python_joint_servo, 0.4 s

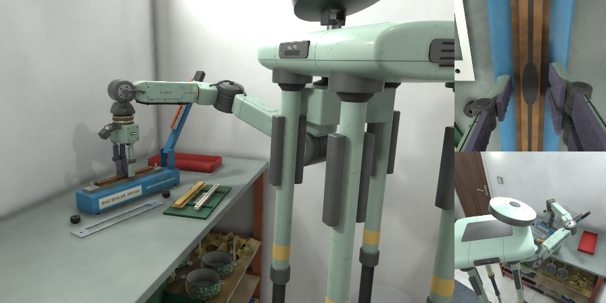R joints -19 108 -88 85 -72 93 -21, 483 501 94, 0 0 -100, 81 58 0, 36. Torso joints 599. Base. Camera -693 552 436, 92 -30 -24, -31 -95 1
arm.servo_j([-0.331, 1.883, -1.541, 1.476, -1.263, 1.626, -0.374])
arm.gripper.move(0.036)
torso.move(0.599)
base.move(0.000, 0.000, 0.000)

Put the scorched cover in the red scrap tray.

arm.servo_j([-0.326, 1.880, -1.543, 1.483, -1.265, 1.622, -0.372])
arm.gripper.move(0.016)
